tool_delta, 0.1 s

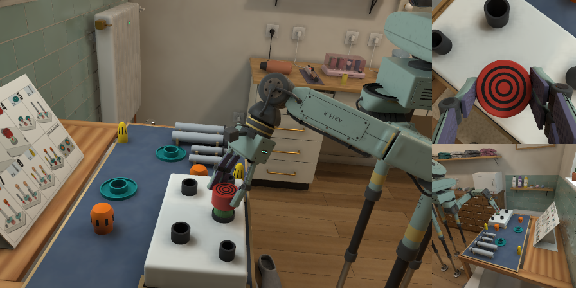R 59 457 663, -37 89 -26, -59 -1 81, 58. Base. Camera 603, 3 46 89, 100 -8 0

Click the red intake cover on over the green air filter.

R498500504500500500489 B500500500
